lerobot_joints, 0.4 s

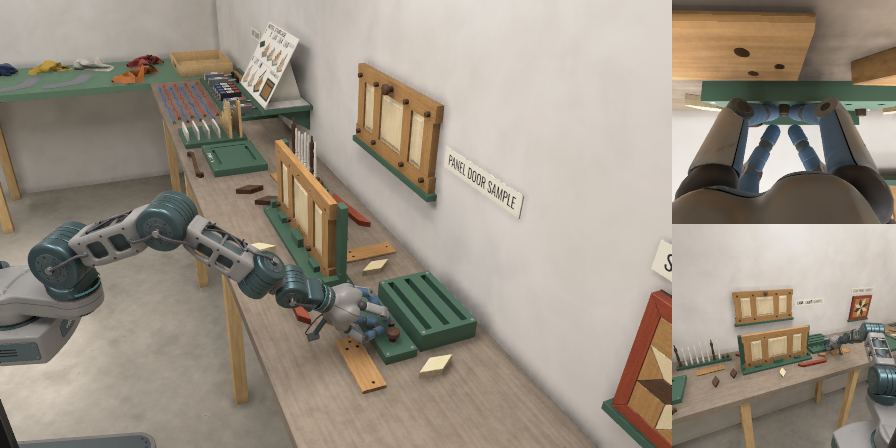R joints 14 1 58 71 -24 -1 -64, 899 -82 51, 79 21 -57, 21 79 58, 24, tips 0 -21 158, 22 0 158, 0 21 158, -21 0 158. Torso joints 594. Base. Camera 670 -1103 888, 10 87 -49, 99 -11 2
{"j1.pos": 14.4, "j2.pos": 0.8, "j3.pos": 58.3, "j4.pos": 71.5, "j5.pos": -24.2, "j6.pos": -0.8, "j7.pos": -63.9, "grip.pos": 15, "thumb_x.pos": 0.0, "thumb_y.pos": -21.3, "thumb_z.pos": 158.0, "index_x.pos": 21.7, "index_y.pos": 0.0, "index_z.pos": 157.6, "middle_x.pos": 0.0, "middle_y.pos": 21.3, "middle_z.pos": 157.7, "ring_x.pos": -20.8, "ring_y.pos": 0.0, "ring_z.pos": 157.6, "t1.pos": 593.6, "forward.pos": 0.0, "left.pos": 0.0, "turn_left.pos": 0.0}

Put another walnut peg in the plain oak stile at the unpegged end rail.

{"j1.pos": 14.4, "j2.pos": 0.8, "j3.pos": 58.4, "j4.pos": 71.5, "j5.pos": -24.2, "j6.pos": -0.8, "j7.pos": -63.9, "grip.pos": 0, "thumb_x.pos": 0.0, "thumb_y.pos": -10.2, "thumb_z.pos": 152.1, "index_x.pos": 6.6, "index_y.pos": 0.0, "index_z.pos": 149.8, "middle_x.pos": 0.0, "middle_y.pos": 6.0, "middle_z.pos": 150.0, "ring_x.pos": -4.9, "ring_y.pos": 0.0, "ring_z.pos": 149.9, "t1.pos": 593.6, "forward.pos": 0.2, "left.pos": 0.0, "turn_left.pos": 0.0}
